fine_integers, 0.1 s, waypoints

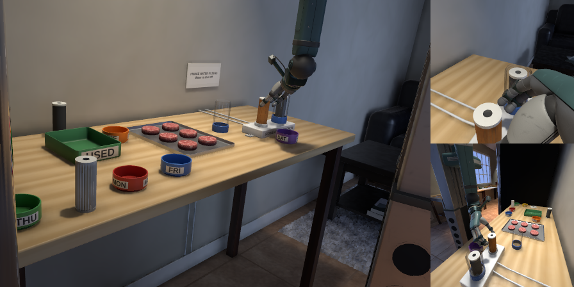R 396 -437 118, 63 -7 -77, -12 -99 0, 64, tips 15 7 125, 21 86 126, 4 86 126. Camera -28 836 361, 41 -86 -30, -88 -46 11
39569,-43688,11765,29177,-1706,10519,6409,1530,677,12487,2129,8611,12569,393,8560,12556

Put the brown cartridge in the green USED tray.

41034,-43845,10718,29212,-1531,10548,5734,1533,1078,12465,2126,8338,12565,390,8312,12504
